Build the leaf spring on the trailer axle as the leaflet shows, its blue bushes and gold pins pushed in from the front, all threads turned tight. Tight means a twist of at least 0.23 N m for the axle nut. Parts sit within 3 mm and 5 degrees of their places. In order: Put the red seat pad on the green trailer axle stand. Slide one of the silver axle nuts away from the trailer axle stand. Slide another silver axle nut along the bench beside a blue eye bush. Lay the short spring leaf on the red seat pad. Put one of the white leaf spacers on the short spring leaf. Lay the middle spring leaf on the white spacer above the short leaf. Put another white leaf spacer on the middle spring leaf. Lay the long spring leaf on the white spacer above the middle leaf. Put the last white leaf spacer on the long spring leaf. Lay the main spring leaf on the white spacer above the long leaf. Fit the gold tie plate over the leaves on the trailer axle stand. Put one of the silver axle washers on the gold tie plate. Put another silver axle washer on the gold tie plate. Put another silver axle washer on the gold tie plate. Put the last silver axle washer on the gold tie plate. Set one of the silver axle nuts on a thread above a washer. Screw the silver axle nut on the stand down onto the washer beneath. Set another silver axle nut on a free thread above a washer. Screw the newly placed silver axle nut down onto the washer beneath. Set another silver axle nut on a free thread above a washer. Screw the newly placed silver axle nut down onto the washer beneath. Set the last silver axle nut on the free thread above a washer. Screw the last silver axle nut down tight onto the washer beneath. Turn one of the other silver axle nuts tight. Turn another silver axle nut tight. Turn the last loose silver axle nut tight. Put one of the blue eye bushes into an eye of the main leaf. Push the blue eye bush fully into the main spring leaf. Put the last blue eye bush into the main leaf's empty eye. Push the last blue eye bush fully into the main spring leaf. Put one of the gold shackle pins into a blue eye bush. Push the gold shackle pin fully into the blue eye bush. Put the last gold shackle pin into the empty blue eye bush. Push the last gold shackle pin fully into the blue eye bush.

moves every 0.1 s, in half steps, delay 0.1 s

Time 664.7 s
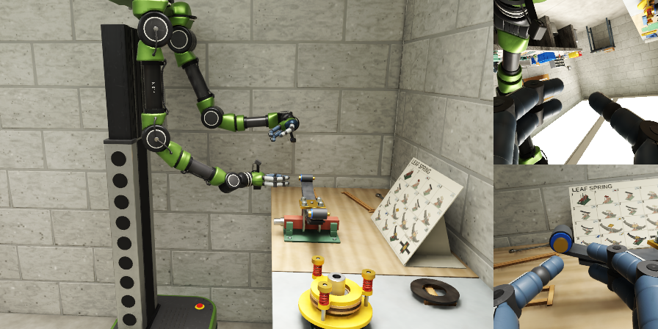C513 R540610646599498489489500401023t500479646i512519647m488520646e414561615 L532566660452528417578469445025t500522645i512480647m488479646e459554723

hold
hold
hold
R492494501t500496500i500504500m500504501
R486488500t500487500i500513500m500512501
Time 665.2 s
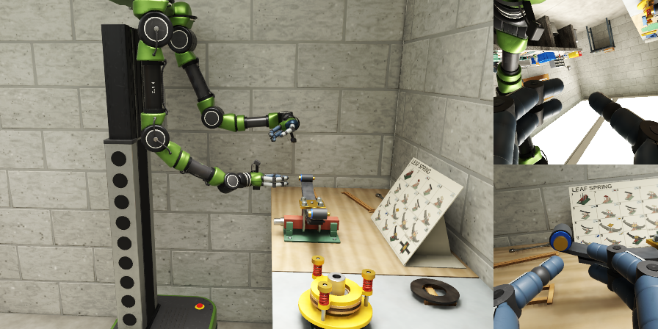C513 R539610646599498489489500401023t500479646i512519647m488520646e414561614 L533567660452528417578470445025t500522645i512480647m488479646e459554723

R478482501t500485500i500515500m500515501
R471474503i500512500m500512500
R465470504
R463468504
R461468504
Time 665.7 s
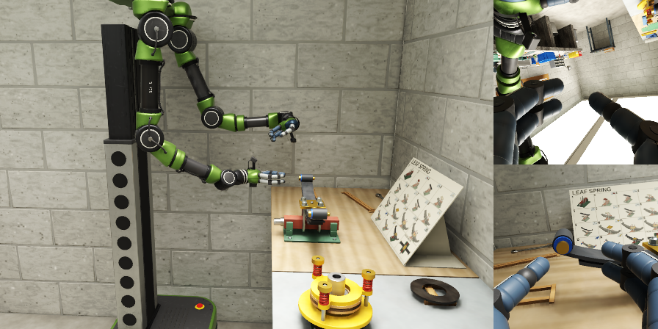C513 R535606646599498489489500401053t500464646i512534647m488534647e408560613 L532567660452528417578470445025t500522645i512480647m488479646e459554723

R463470504
R469474505
R477480503
hold
hold
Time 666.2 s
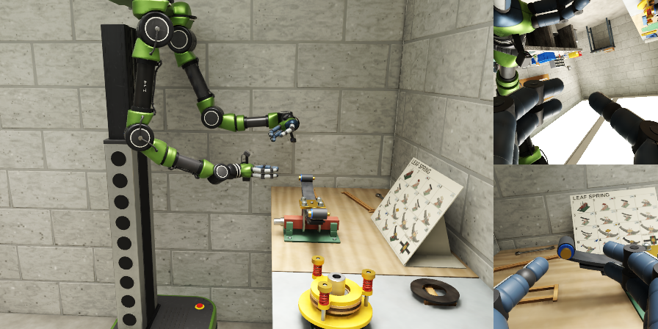C513 R528600647599498489489500401054t500464646i512535647m488535647e400559609 L532566660452528417578469445025t500522645i512480647m488479646e459554723

hold
R498498500
hold
hold
hold
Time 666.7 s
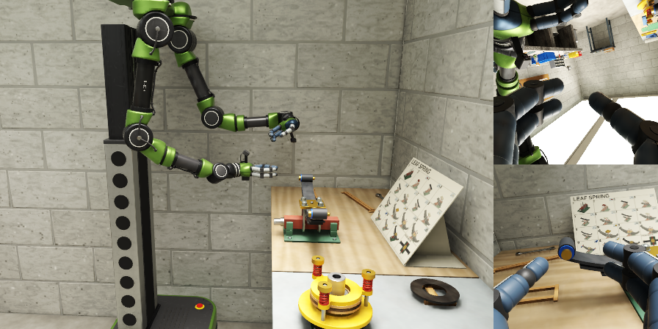C513 R528600647599498489489500401054t500464646i512535647m488535647e400559609 L532566660452528417578470445025t500522645i512480647m488479646e459554723

hold
hold
hold
hold
hold
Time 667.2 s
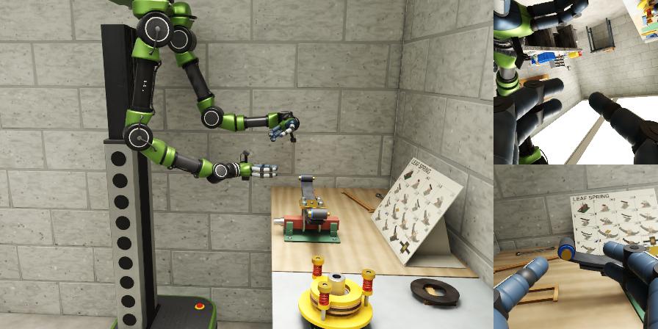C513 R528600647599498489489500401054t500464646i512535647m488535647e400559609 L532566660452528417578469445025t500522645i512480647m488479646e459554723

done
